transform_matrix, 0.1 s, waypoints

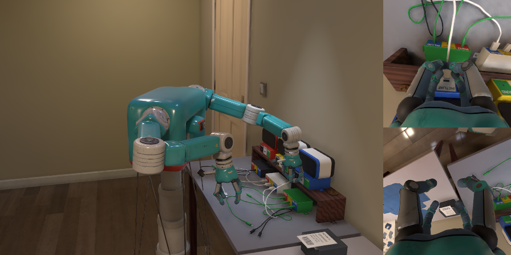R 348 -332 215, 16 2 -99, 62 78 12, 55, tips 0 -34 123, 34 0 123, 0 34 123, -34 0 123. L 554 83 135, 7 6 -100, -99 13 -6, 12, tips 0 7 120, 6 0 121, 0 -18 123, -19 0 123. Base. Camera 570 -1514 816, -28 92 -27, 96 29 -1
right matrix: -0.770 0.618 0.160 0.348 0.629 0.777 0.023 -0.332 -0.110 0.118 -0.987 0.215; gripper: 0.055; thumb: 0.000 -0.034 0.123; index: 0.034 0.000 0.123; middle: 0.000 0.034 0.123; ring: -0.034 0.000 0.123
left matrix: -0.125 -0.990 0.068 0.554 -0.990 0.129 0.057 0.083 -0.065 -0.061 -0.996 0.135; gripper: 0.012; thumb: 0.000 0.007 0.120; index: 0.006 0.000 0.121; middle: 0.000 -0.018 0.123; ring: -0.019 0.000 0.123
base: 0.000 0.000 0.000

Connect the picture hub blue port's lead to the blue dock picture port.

right matrix: -0.766 0.622 0.159 0.347 0.633 0.774 0.021 -0.332 -0.110 0.117 -0.987 0.215; thumb: 0.000 -0.035 0.123; middle: 0.000 0.035 0.123
left matrix: -0.124 -0.990 0.069 0.558 -0.990 0.128 0.057 0.088 -0.065 -0.061 -0.996 0.134; gripper: 0.000; thumb: 0.000 -0.008 0.111; index: -0.017 0.000 0.102; middle: 0.000 0.010 0.105; ring: 0.009 0.000 0.106
base: -0.001 0.000 -0.001
